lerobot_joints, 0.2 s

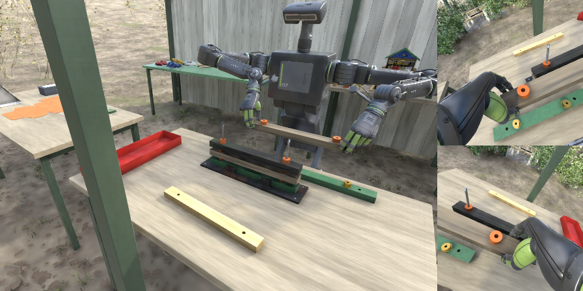R joints 105 38 -109 134 50 -67 114, 403 -41 989, 0 30 -95, 100 -1 -1, 38, tips 13 17 124, 17 70 125, 4 71 125, -10 43 56, -22 42 51. L joints 95 95 -98 126 81 -48 40, 400 331 988, 0 -31 -95, -100 0 0, 38, tips 14 -19 124, 22 -72 125, 2 -72 125, -10 -43 56, -22 -42 51. Torso joints 426. Base. Camera 1331 424 1399, -72 -52 -45, -59 81 0
{"right_j1.pos": 104.9, "right_j2.pos": 37.8, "right_j3.pos": -108.7, "right_j4.pos": 133.5, "right_j5.pos": 50.4, "right_j6.pos": -67.1, "right_j7.pos": 114.0, "right_grip.pos": 39, "right_thumb_x.pos": 12.6, "right_thumb_y.pos": 17.5, "right_thumb_z.pos": 124.2, "right_index_x.pos": 16.8, "right_index_y.pos": 70.3, "right_index_z.pos": 125.1, "right_middle_x.pos": 3.7, "right_middle_y.pos": 70.5, "right_middle_z.pos": 125.3, "right_ring_x.pos": -10.1, "right_ring_y.pos": 42.7, "right_ring_z.pos": 55.6, "right_little_x.pos": -21.9, "right_little_y.pos": 41.6, "right_little_z.pos": 50.5, "left_j1.pos": 95.2, "left_j2.pos": 94.9, "left_j3.pos": -97.9, "left_j4.pos": 125.6, "left_j5.pos": 80.6, "left_j6.pos": -48.0, "left_j7.pos": 39.9, "left_grip.pos": 40, "left_thumb_x.pos": 14.0, "left_thumb_y.pos": -19.1, "left_thumb_z.pos": 124.3, "left_index_x.pos": 22.5, "left_index_y.pos": -72.0, "left_index_z.pos": 125.2, "left_middle_x.pos": 1.5, "left_middle_y.pos": -72.1, "left_middle_z.pos": 125.1, "left_ring_x.pos": -10.1, "left_ring_y.pos": -43.4, "left_ring_z.pos": 55.8, "left_little_x.pos": -21.8, "left_little_y.pos": -41.5, "left_little_z.pos": 51.0, "t1.pos": 426.4, "forward.pos": 0.0, "left.pos": 0.0, "turn_left.pos": 0.0}

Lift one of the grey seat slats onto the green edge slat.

{"right_j1.pos": 98.7, "right_j2.pos": 28.6, "right_j3.pos": -109.8, "right_j4.pos": 130.1, "right_j5.pos": 43.6, "right_j6.pos": -70.4, "right_j7.pos": 121.2, "right_grip.pos": 24, "right_thumb_x.pos": 19.2, "right_thumb_y.pos": 73.5, "right_thumb_z.pos": 96.2, "right_index_x.pos": 20.0, "right_index_y.pos": 38.4, "right_index_z.pos": 112.5, "right_middle_x.pos": 5.1, "right_middle_y.pos": 40.7, "right_middle_z.pos": 111.0, "right_ring_x.pos": -10.6, "right_ring_y.pos": 42.3, "right_ring_z.pos": 56.1, "right_little_x.pos": -21.2, "right_little_y.pos": 40.8, "right_little_z.pos": 51.0, "left_j1.pos": 92.1, "left_j2.pos": 98.2, "left_j3.pos": -101.9, "left_j4.pos": 120.2, "left_j5.pos": 84.3, "left_j6.pos": -41.1, "left_j7.pos": 28.9, "left_grip.pos": 24, "left_thumb_x.pos": 20.1, "left_thumb_y.pos": -75.1, "left_thumb_z.pos": 95.3, "left_index_x.pos": 20.2, "left_index_y.pos": -42.2, "left_index_z.pos": 114.2, "left_middle_x.pos": 5.1, "left_middle_y.pos": -41.7, "left_middle_z.pos": 110.9, "left_ring_x.pos": -10.2, "left_ring_y.pos": -43.7, "left_ring_z.pos": 55.6, "left_little_x.pos": -21.2, "left_little_y.pos": -40.7, "left_little_z.pos": 51.9, "t1.pos": 426.5, "forward.pos": -0.1, "left.pos": 0.0, "turn_left.pos": 0.0}
